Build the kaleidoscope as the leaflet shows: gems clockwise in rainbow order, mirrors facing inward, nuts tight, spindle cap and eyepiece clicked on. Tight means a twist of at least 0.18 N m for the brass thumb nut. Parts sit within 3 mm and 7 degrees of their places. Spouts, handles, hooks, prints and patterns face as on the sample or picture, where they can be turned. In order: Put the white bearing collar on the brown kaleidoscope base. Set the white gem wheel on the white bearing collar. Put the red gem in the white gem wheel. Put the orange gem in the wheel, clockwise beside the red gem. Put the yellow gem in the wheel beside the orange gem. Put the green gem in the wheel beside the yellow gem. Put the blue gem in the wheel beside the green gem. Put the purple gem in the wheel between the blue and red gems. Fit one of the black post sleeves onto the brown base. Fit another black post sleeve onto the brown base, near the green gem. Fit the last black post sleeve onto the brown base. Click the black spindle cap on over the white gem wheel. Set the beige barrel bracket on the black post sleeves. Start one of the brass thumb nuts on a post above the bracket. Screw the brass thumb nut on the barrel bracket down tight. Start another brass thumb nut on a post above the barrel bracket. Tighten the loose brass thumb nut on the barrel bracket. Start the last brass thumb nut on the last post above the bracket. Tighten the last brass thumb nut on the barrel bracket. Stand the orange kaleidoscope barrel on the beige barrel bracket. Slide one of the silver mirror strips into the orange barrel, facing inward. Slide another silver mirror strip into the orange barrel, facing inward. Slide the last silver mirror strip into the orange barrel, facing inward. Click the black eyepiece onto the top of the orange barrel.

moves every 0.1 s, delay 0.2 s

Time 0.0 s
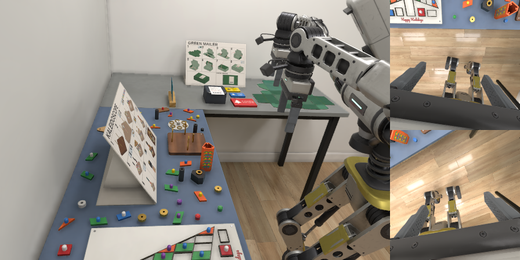C529 R584586516500600500510500600110e629543570 L568584423500600500510500599110e598541359

hold
B503500496
B510500484
B520499469
B529499454
R499501502 L498501502 B536498442
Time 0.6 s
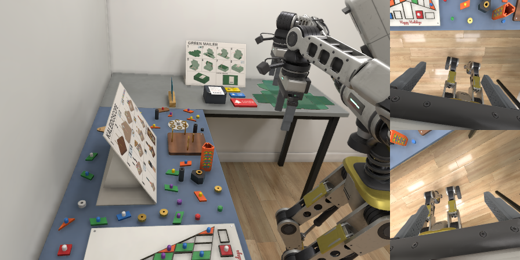C529 R583586518500600500513500599110e630543571 L564584427500600500513500599110e594541360

B541498434
B544497430
B545497429
B543497432
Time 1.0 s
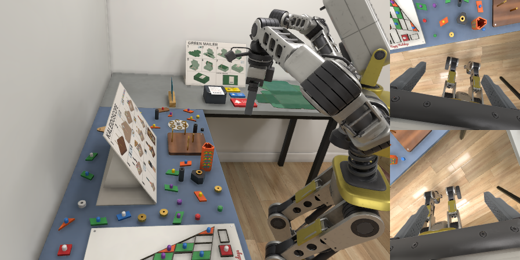C529 R580586535500600500531500595110e635543577 L545584448500600500531500595110e565541376

B538498439
B531498450
L501499499 B523499463
B514500477
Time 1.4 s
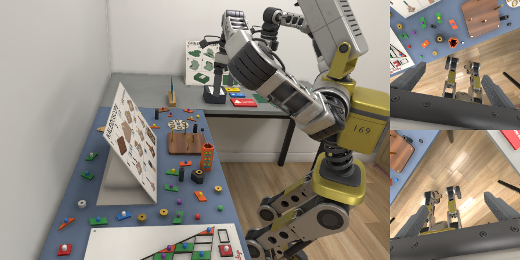C529 R579586554500600500549500587110e643543585 L528584475500600500549500587110e533541401

B507500492
R500499498 L501499498 B510500502
B523500506
B539500508
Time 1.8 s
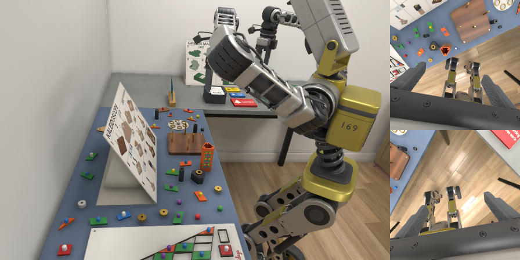C529 R580586559500600500553500585110e646543587 L524584484500600500554500584110e522541413

B551500510
B558501511
B558501511
B553501510
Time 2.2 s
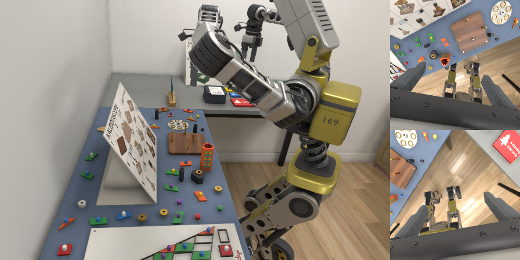C529 R562586567500600500551500586110e630543595 L509584490500600500551500586110e511541418

B543500509
B530500506
B514500503
hold
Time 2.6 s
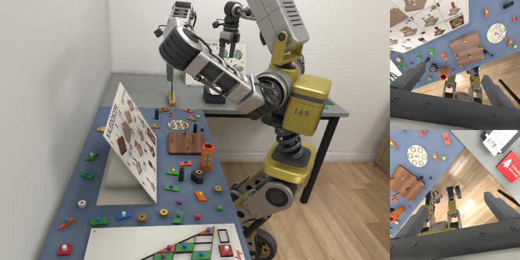C529 R541586577500600500549500587110e606543607 L489584498500600500549500587110e493541426

hold
hold
L499501500
hold
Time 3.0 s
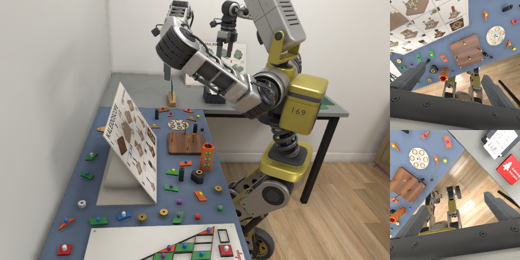C529 R539586577500600500548500588110e603543609 L489584499500600500549500587110e490541428

hold
hold
L494502491499494499496
L487504481499486497488
L477506467499477495500
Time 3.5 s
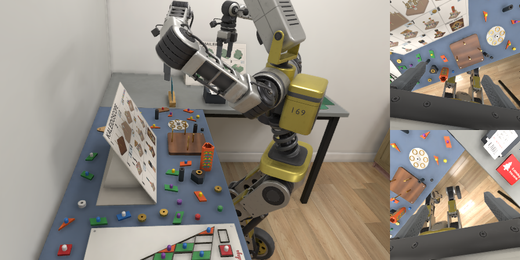C529 R539586577500600500548500588110e603543609 L488584499500600500549500587110e490541427

L470508457499470494491e505516468
L467509452499465493500e508518466
L466509451499464493490e509519468
L465509451500464493500e509520471
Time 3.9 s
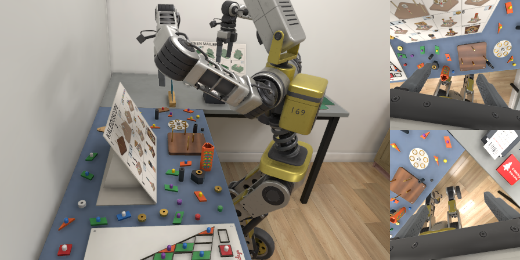C529 R539586577500600500548500588110e603543609 L479586486507600499519499598089e491546417

L465509451502464493491e509520474
L464509451503463493500e509520477
L464509452503463494491e509518481
L463509453504464494500e508515485
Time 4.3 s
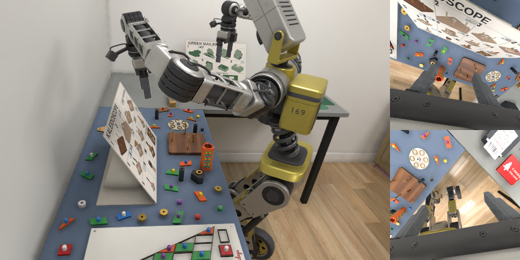C529 R539586577500600500548500588110e603543609 L464590465517598507464499593070e495555404

L463509453505464495491e506513488
L462509453506464496500e506509491
L461510452506464497491e503508495
L460510453506464499500
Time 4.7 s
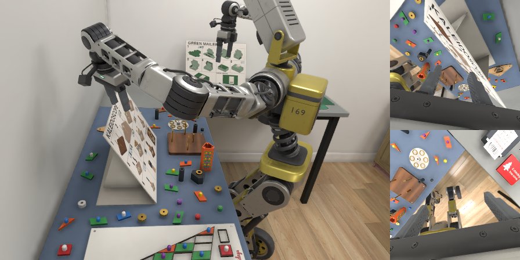C529 R539586577500600500548500588110e603543609 L448594444518595524421500561052e498562397

L461514455506465499495
L466527461506470500500
L473542470504477501500
L483554483502487501500
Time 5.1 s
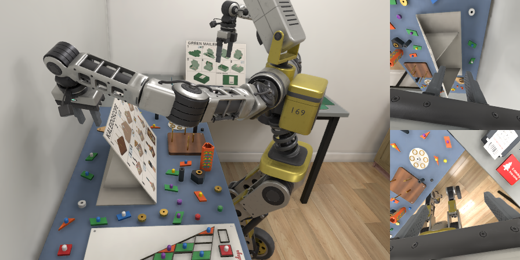C529 R539586577500600500548500588110e603543609 L431599424505592540401501511038e498565396

L492560494501495501500
L498562500
L500562501
L500561501
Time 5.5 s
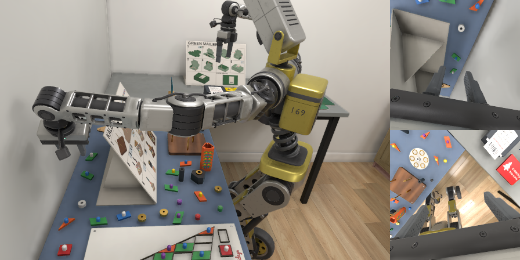C529 R539586577500600500548500588110e603543609 L423621415496590544401501488038e498572395

L499556500
L499543500
L500530500
L500517500
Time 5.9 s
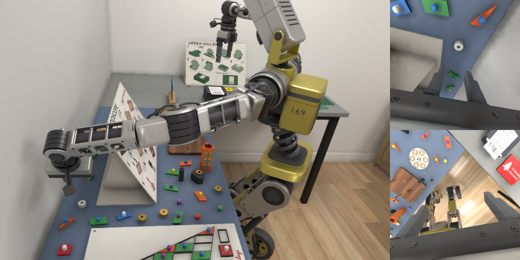C529 R539586577500600500548500588110e603543609 L423647415495590544401501488038e495580397

L500509500
L500504501
hold
hold
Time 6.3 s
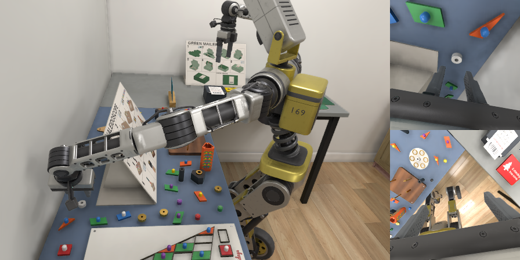C529 R539586577500600500548500588110e603543609 L423656415495590544401500488038e493583399

hold
L500507499
L500515499
L500518500
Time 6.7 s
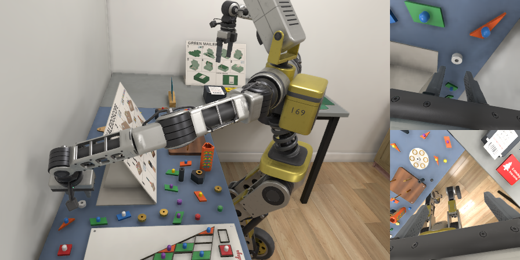C529 R539586577500600500548500588110e603543609 L423657415495590544401500488038e493583399

L500515500
L500511500
L500507500
hold
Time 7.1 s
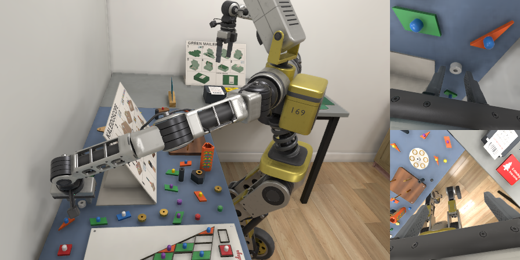C529 R539586577500600500548500588110e603543609 L423664415495590544401500488038e492586402

hold
L499500500500500500481
hold
hold
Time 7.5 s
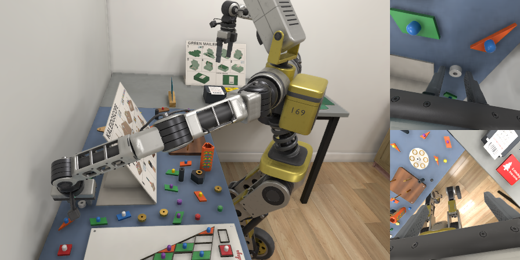C529 R539586577500600500548500588110e603543609 L423665415495590544401500488038e491588402

hold
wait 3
L501490500
L501478500
L500463500
